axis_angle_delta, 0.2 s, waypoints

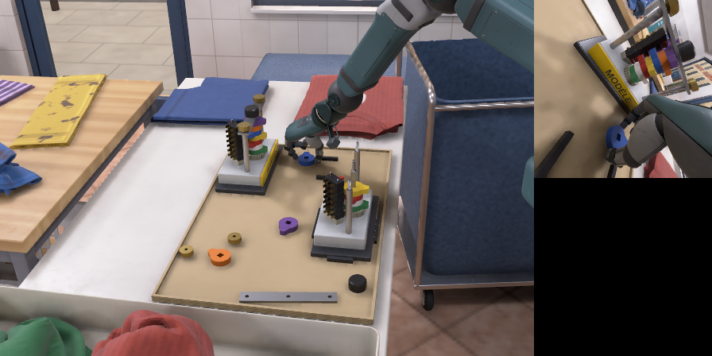R 224 -651 23, -27 -22 -94, 63 -78 0, 26, tips 14 19 125, 15 75 126, 6 44 74. Base. Camera 932 547 805, -38 -77 -52, -88 48 -5

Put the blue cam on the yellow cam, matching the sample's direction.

position: 0.0 0.1 -0.2; rotation: 0.95 0.31 0.02 0.2; gripper: 0.8; thumb: 0.1 0.5 0.0; index: 0.1 -0.6 0.0; middle: 0.0 0.0 0.0
base: 0.0 0.0 0.0
